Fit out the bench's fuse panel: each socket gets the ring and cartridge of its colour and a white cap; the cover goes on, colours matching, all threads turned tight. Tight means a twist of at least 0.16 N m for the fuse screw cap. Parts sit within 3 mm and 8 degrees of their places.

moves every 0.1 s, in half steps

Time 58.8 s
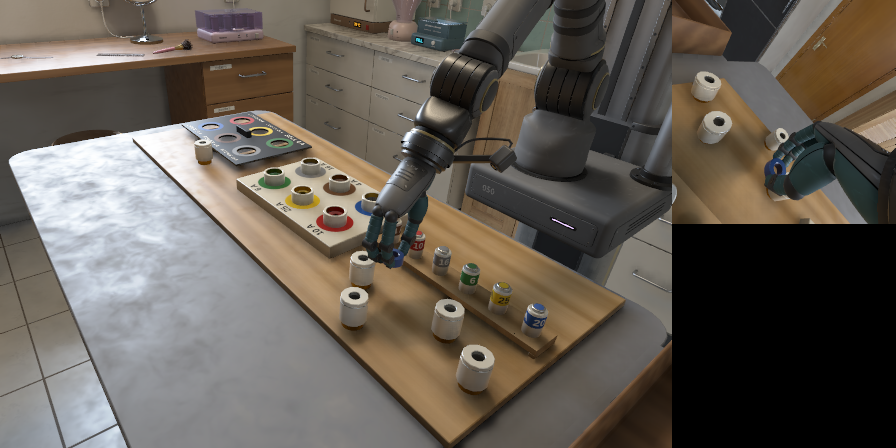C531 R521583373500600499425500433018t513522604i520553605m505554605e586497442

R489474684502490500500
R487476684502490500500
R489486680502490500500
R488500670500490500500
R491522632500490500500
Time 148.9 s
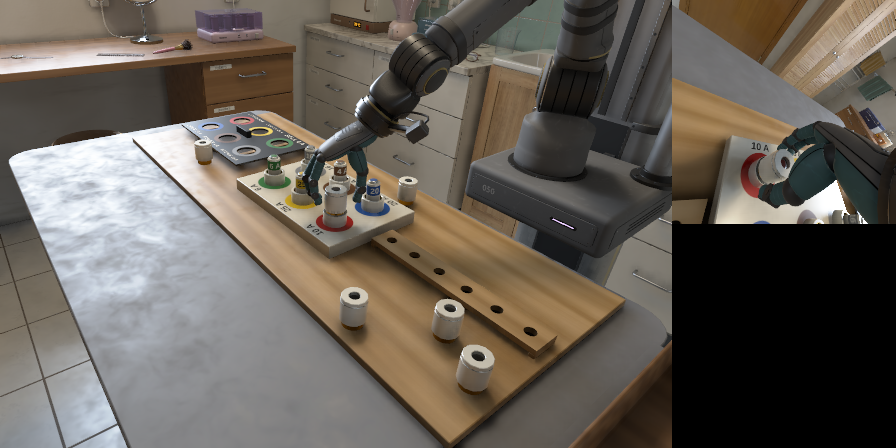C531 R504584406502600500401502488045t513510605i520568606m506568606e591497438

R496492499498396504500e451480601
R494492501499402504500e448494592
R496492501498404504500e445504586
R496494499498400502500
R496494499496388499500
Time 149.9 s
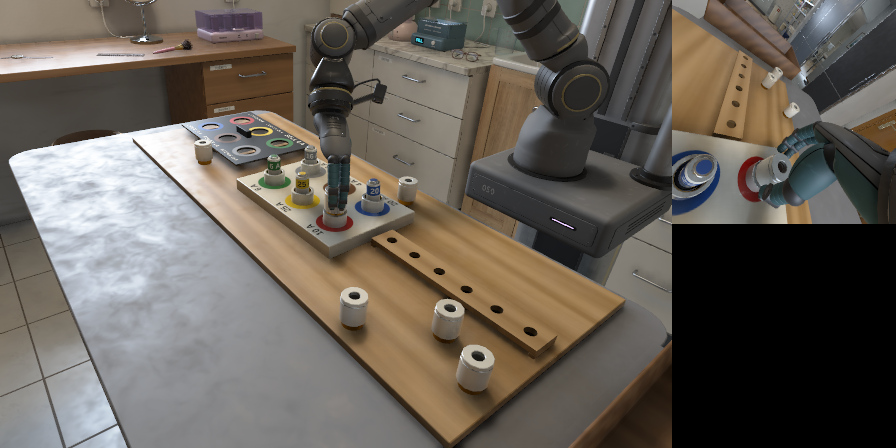C531 R504582406500600501512501401045t513510605i520568606m506568606e564505464

R498500504498358500500
R499502504498362500500t500504500i500497500m499496500
R499502504500374498500t500505500i500495500m499494500
R501502504500394498500t500505500i500495500
R502500502502430498500t500505500i500494500m500494500
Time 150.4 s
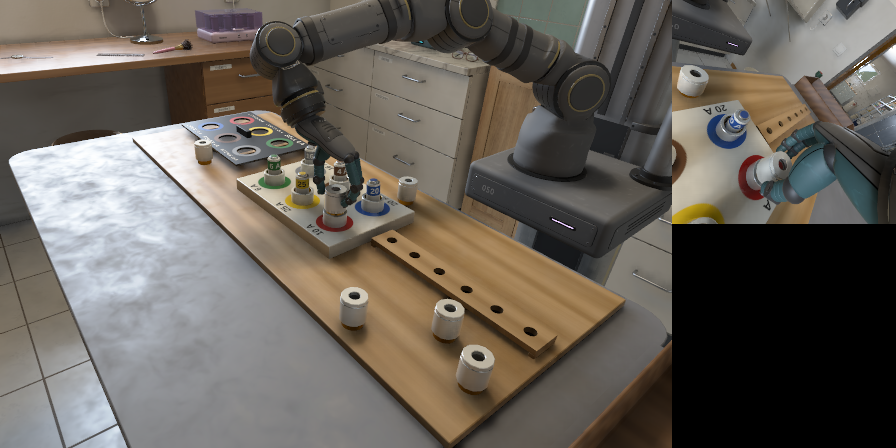C531 R503583406500600500582500443036t513515605i520563606m505563606e550527455

Rt500504500i500494500m500494500
Rt500504500i500494500m500494500
R500498502500496500500t500504500i500498500m500499500
R500498502t500501499i500498499m500498499
Rt500509498i500494499m500495498
Rt501515496i499490497m500490496
Rt501519495i499489497m500489496
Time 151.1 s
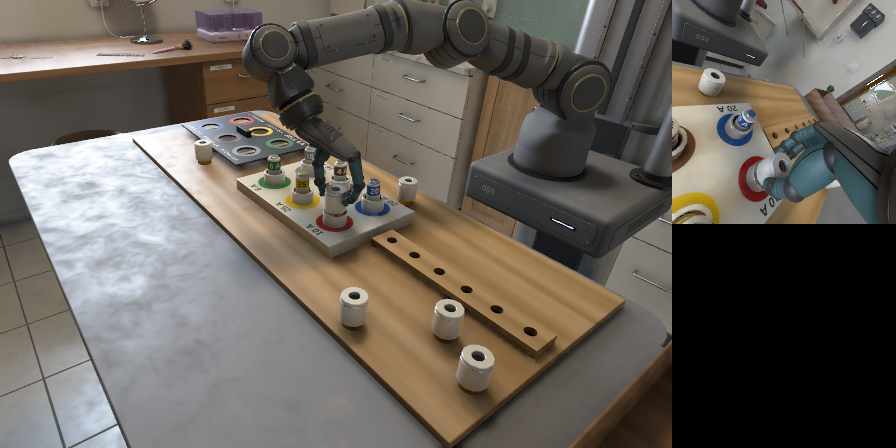C531 R504583406500600500588500452027t513519604i520558605m505559605e549532450

R500498502500506500500t500513497i499492498m500492497
R498498502500532500500
R498498500500564500500t501515496i499492498m500492497
R498498500500600500500t501517496i499491498m500491497
R498498500500628500500m500490497
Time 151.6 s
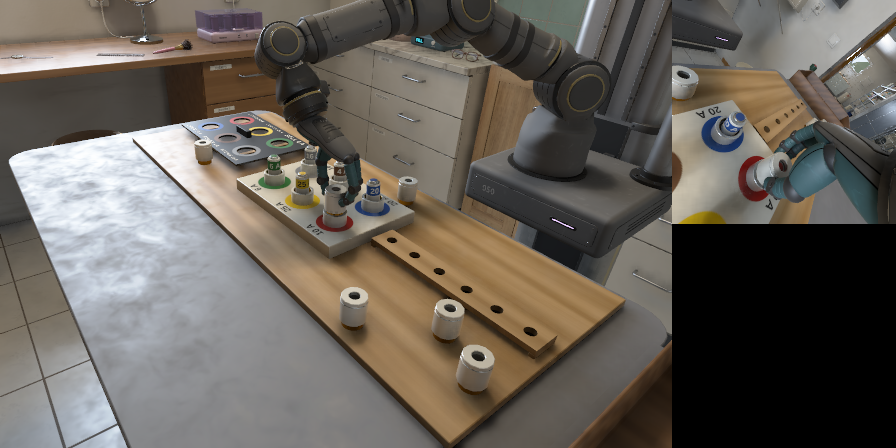C531 R503583406500600500568500427026t513519604i521558605m506559605e551524456

R500498500500646500500
R500498502500654500500t501517495i498490497
R500498502500656500500
R499500504500656500500
R499500504500656500500
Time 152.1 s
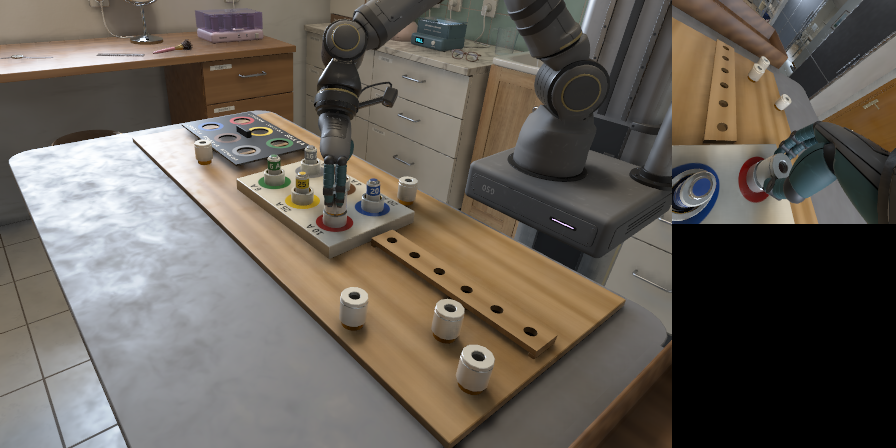C531 R504583406501600501475501403026t512518604i520557605m506558605e567503464

R499500506500652500500
R499500504500636502500t503518495i499492498
R499500504500618502500
R500498502498606502500
R500500502500602502500e563502405
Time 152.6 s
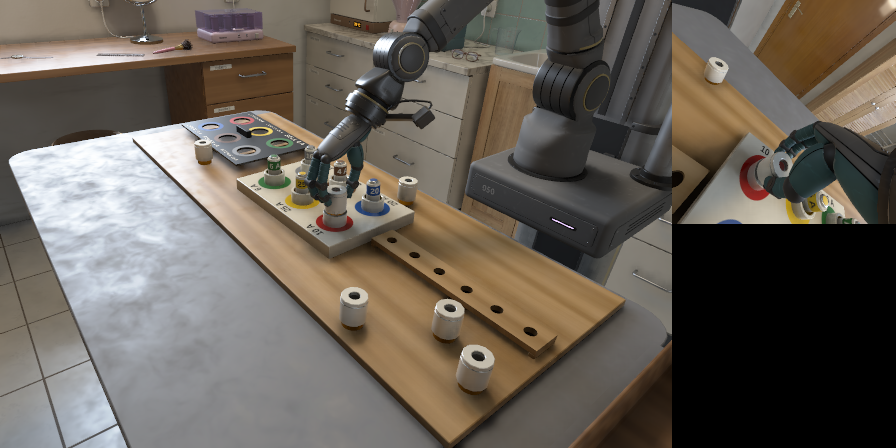C531 R504583406501600500414501449026t513520604i521558605m506559605e584494451

R500500502500602502500
R498500502502606502500
R498498502504620502500
R498498502506632503500
R500496500506628503500
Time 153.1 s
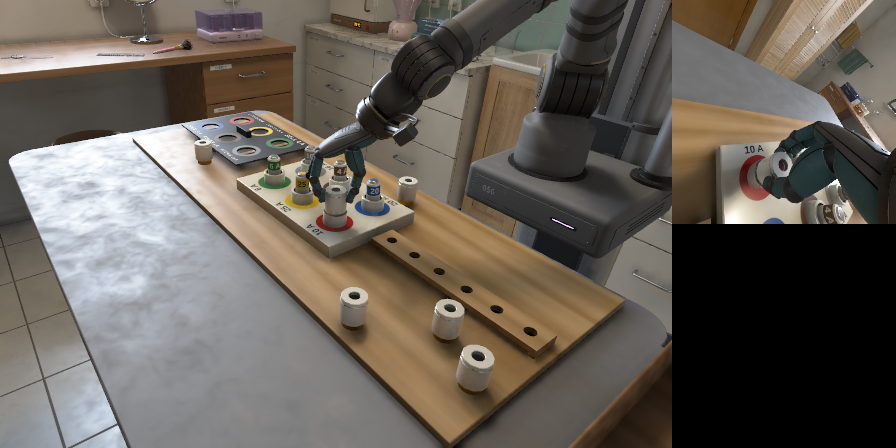C531 R503583406501600498404502529026t514519604i521558605m506559605e593499432

R500498500506614503500
R500498500504598501500
R500498500502590500500t501512498i498493499m499493498
R500498502502586500500
R500500502502586500500t503513497i498493498m499492497
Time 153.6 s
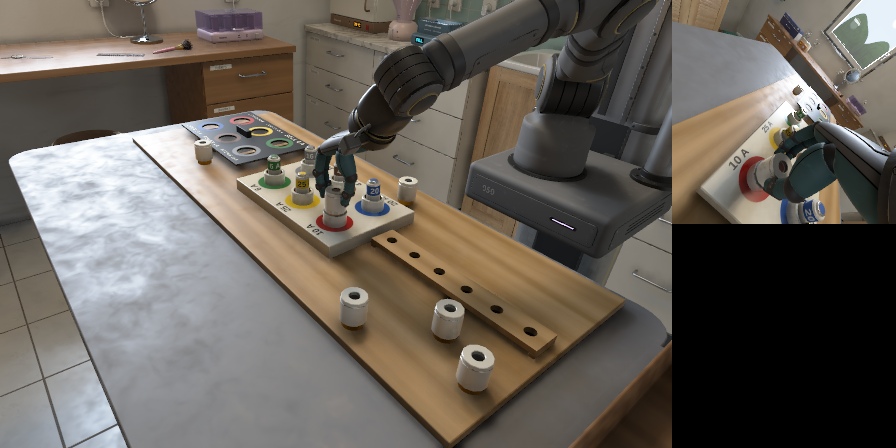C531 R503583406500600500442500581027t511518604i520557606m505559605e590512418

R502500502500586500500t504516496i499493498m499491497
R502500502500586498500t506518496i499492498m500491497
R502500502500586498500t507519495m500491497
R502500502500582498500t509518495
R502500502500562498500t510518495i497492497m499490496
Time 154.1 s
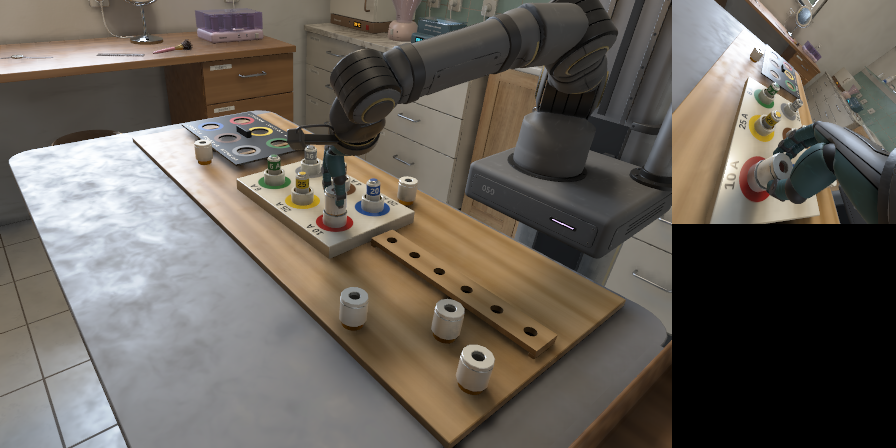C531 R503583406500600500493500600025t508519604i522557605m506559605e578524415

hold
R500498502500496500500t513518495i497491497
hold
R498498500
hold
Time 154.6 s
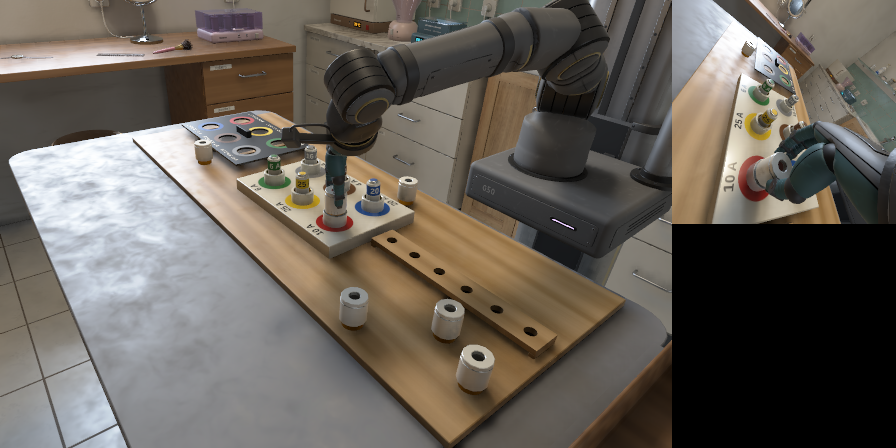C531 R503583406500600500496500600026t510519604i521558605m505558605e576526415

hold
Rt511516496i498491498m500492498
Rt505507499i499496499m500497499
Rt500499500i500501500m500501500
R496498501
Rt500498500i500502500m500501500
Rt501498500i500502500m500502500
Rt501496500i500504500m500504500
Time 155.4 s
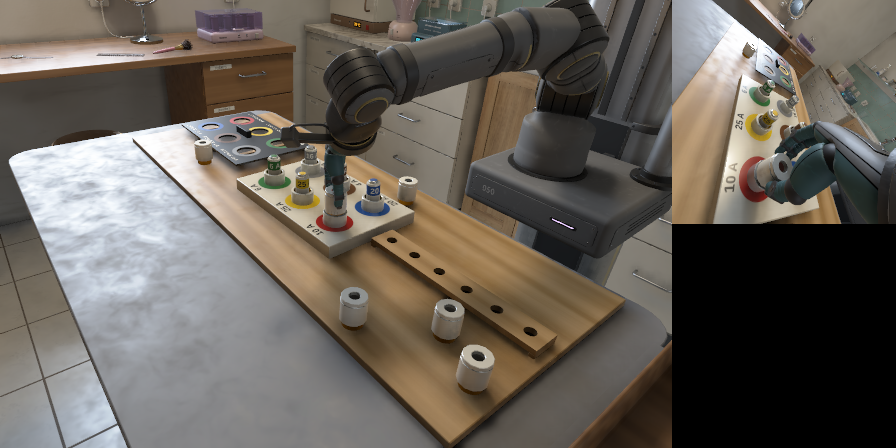C531 R503583406500600500495500600030t509517604i521560605m505560605e576526415

Rt502494500i500506500m500506500
Rt503496500
hold
R500496500t502499500i499502500m500502500
R500480500t501499500i499502500m500502500
